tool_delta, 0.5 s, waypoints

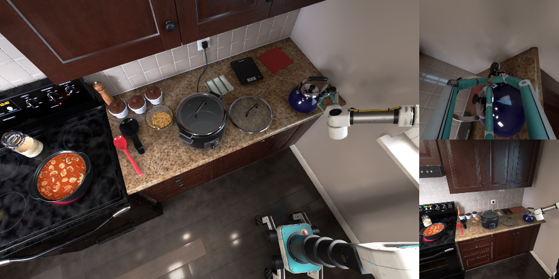R 651 933 697, 27 32 91, -9 95 -31, 15, tips 0 -10 199, 12 7 200, -15 9 200. Base. Camera 1099, -2 91 42, 100 2 0

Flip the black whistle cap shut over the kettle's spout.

R541487553497512504487t500502500i495497500m507496500 B500500500
